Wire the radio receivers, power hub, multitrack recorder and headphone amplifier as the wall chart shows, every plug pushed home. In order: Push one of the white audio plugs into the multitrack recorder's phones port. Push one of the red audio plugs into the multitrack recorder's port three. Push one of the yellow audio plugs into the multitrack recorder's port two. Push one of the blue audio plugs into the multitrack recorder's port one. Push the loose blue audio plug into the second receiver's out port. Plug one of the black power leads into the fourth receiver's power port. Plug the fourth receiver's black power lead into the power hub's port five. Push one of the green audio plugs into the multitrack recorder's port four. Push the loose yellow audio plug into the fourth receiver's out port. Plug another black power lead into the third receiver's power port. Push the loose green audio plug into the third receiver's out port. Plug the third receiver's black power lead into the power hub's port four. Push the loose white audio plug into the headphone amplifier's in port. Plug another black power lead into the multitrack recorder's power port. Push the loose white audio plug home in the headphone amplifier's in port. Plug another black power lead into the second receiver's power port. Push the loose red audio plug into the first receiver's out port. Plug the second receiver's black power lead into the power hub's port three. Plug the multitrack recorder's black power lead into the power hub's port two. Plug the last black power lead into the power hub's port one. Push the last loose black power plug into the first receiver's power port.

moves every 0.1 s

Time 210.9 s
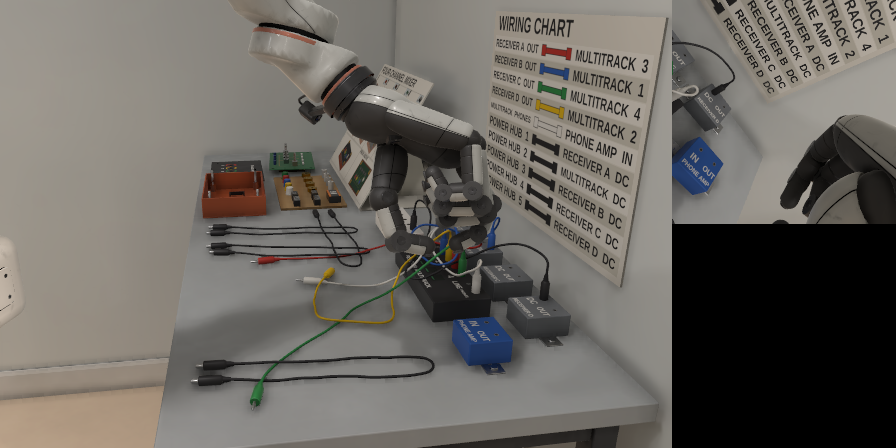C520 R524572410513591460599491512004t525548655i525585657m509562606r486557594l470555585e429440378

R469498546519508501500
R469498545519508501500
R469498545519508502500
R468501545519508502500
R469505545518507501500
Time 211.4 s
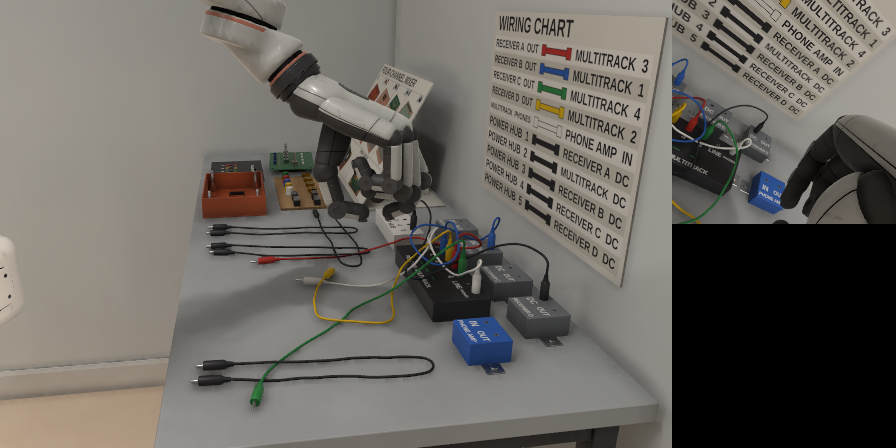C520 R507572437508599492599491493004t525548655i525585657m509562606r486557594l470555585e421438382

R470513543517507501500
R472522541517507501500
R476532535516506501500
R478540531516506501500
R483543527514505501500
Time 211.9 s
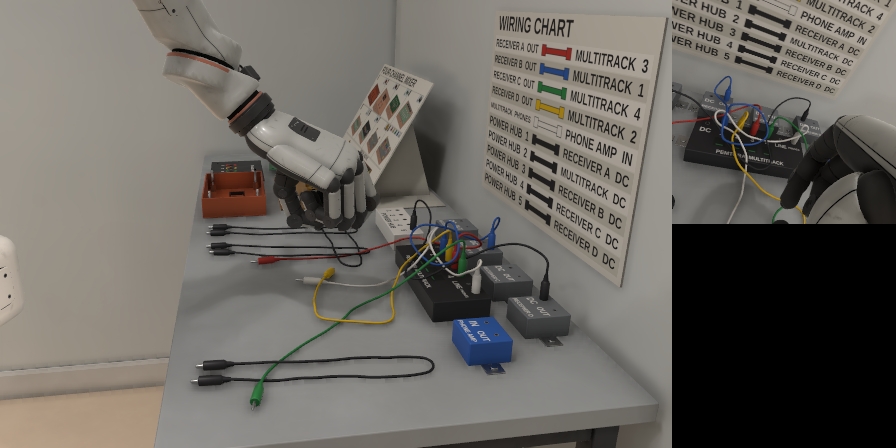C520 R494584458508598518598495479004t525548655i525585657m509562606r486557594l470555585e419446393

R488541524511504500500
R494535520509503500500
R498527515506502500500
R501516509
R501508504
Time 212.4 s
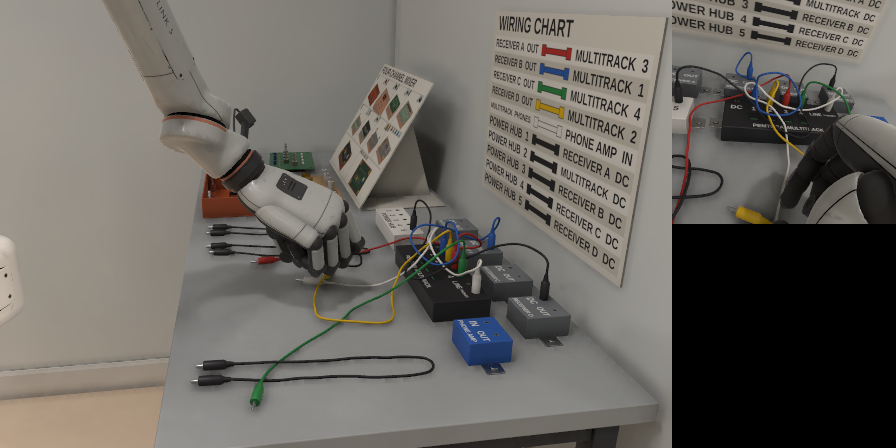C520 R490604471510594532596500472004t525548655i525585657m509562606r486557594l470555585e422458404

R501502501501500500500
hold
hold
hold
hold
R501500502
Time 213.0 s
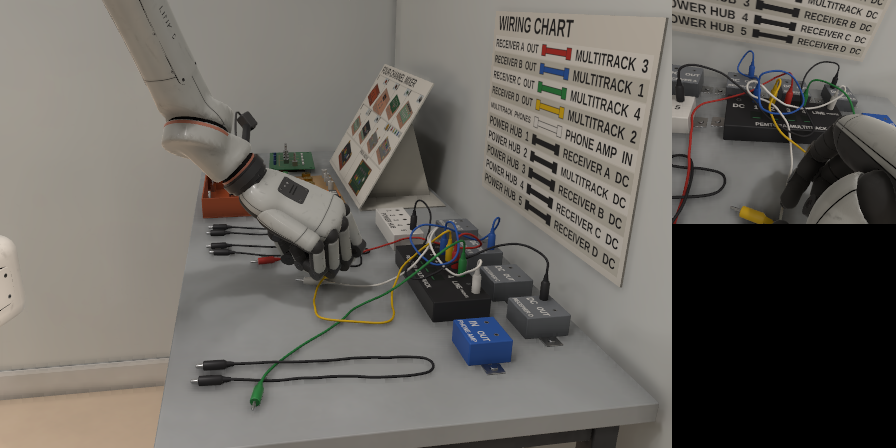C520 R490604471510594533596500472004t525548655i525585657m509562606r486557594l470555585e423459404

R503502505500499500500
R505505508500497500500
R506507511500496500500
R505510510
R503512507500498499500
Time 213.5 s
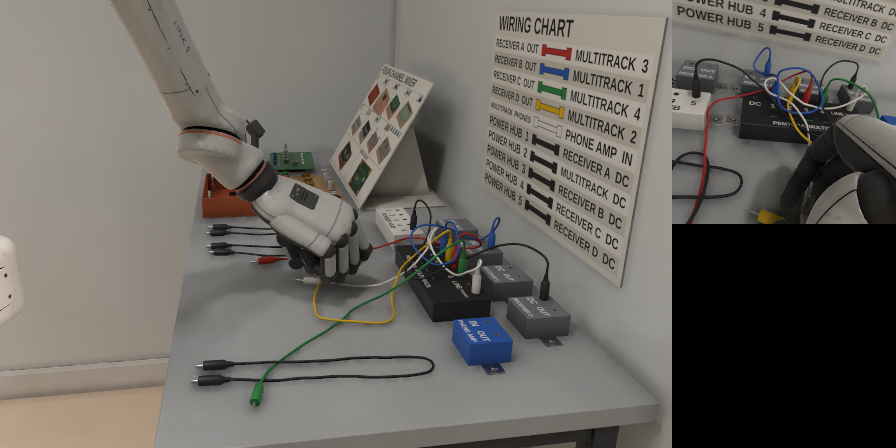C520 R493609476508594533597500477004t525548655i525585657m509562606r486557594l470555585e425464407

R502510504
R501506502
hold
R499500499
hold
Rt500502500i500497500
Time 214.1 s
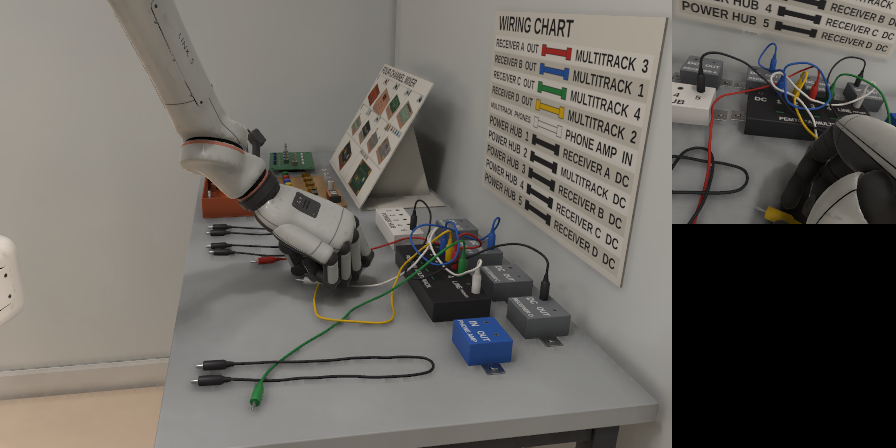C520 R494612477508594533597499478004t525548655i525585657m509562606r486557594l470555585e426467408

Rt500504500i501495500
Rt500504500
Rt500504500i501495500
Rt500499500i500498500
Rt500500499i500498499m500500498r500501499l501500499
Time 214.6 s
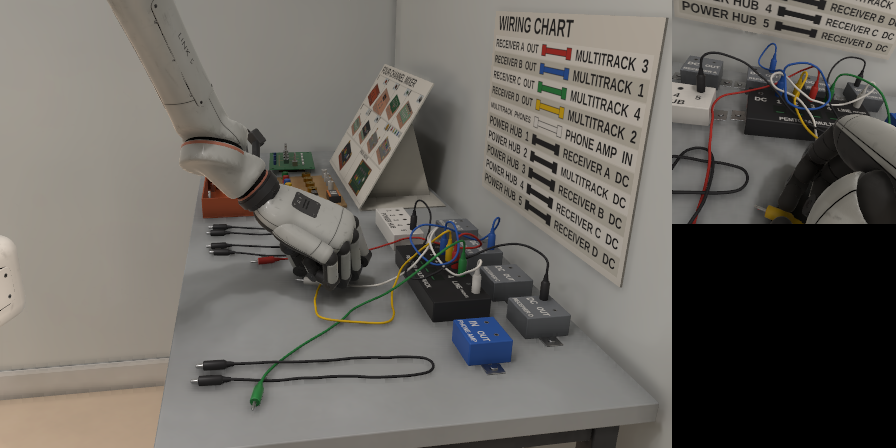C520 R494612477508594533597499478000t525552655i526580657m509562606r486557594l470555585e426467408

Rt500502498i500498498m500499495r500500496l501500496
R499497499t500504498i500497498
R499495499i500497499m500500495r500500496l501501496
R500491499m500500495r500500496l501501496
R500488499r500500496
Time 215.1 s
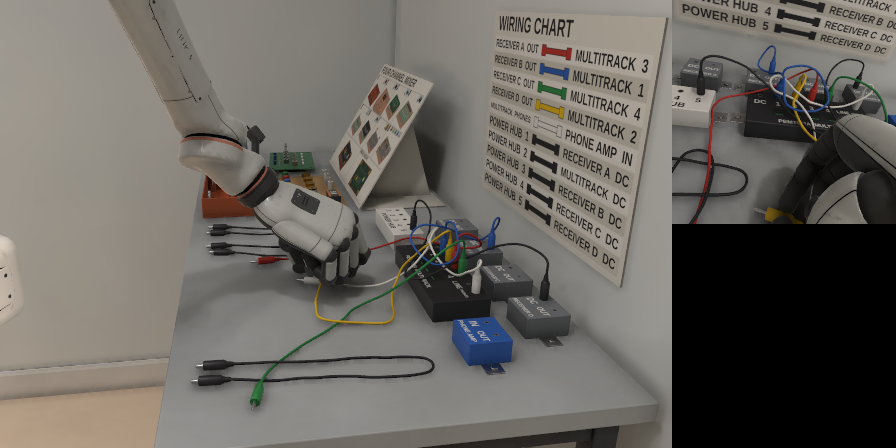C520 R494610477508594533597499478000t524552654i526579656m509562599r486557588l470556579e425466408

R500491499t500502500i500499500m500500496r500501497l500501497
R499496500m500501498r500502498l500501499
Ri500499499
Ri500498499m500500501
R500499499t501503499i501497499
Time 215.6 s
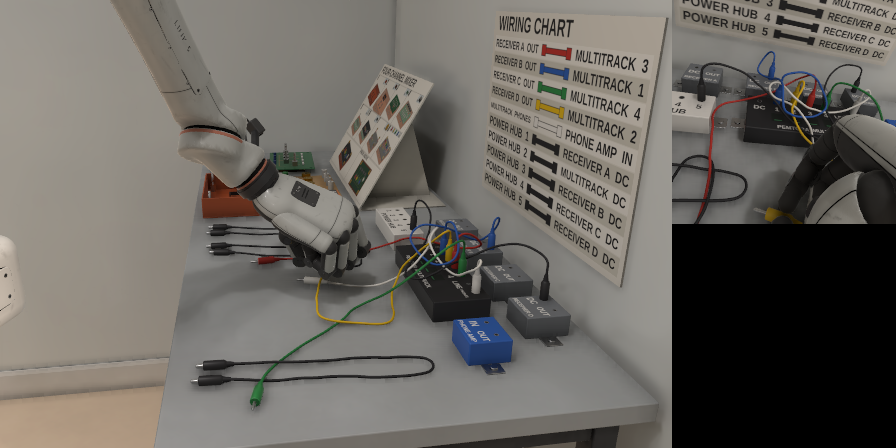C520 R493608477508594533597499478000t524553655i526579657m509562595r486558585l470557577e425464407

R500495499t501505498i501495498m500500498r499501498l500500499
R500491499m500501496r499501497l500501497
R502485498497500501500m500500496r500501496
R504482496492499501500m500501496r500501497l500501497
R507481496488498501500t501506497i501494497r500502497l500501498
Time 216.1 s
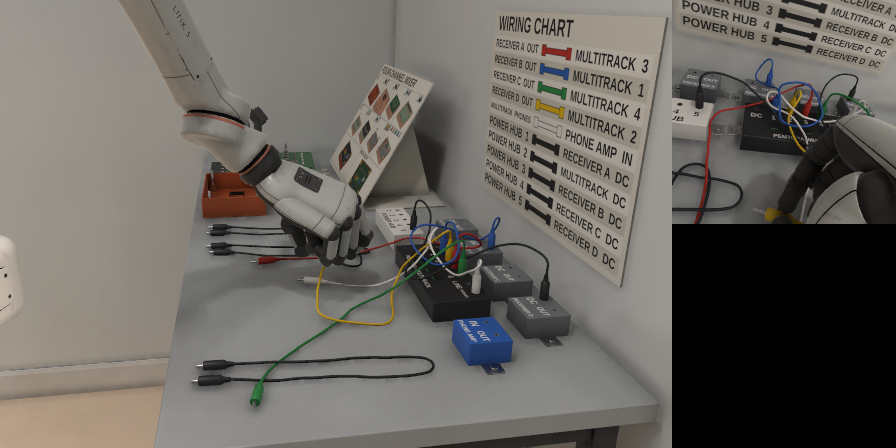C520 R495602476508596528598499478000t525553655i526579657m509563592r486559581l469559574e424461405

R509484495484497501500t501507497i501493497
R510485494481497502500t501508496i501492496m500501499
R510486494478497502500t501509496i502491495
R511486494476497501500t501511495i502490494
R511487493473497501500i502489494
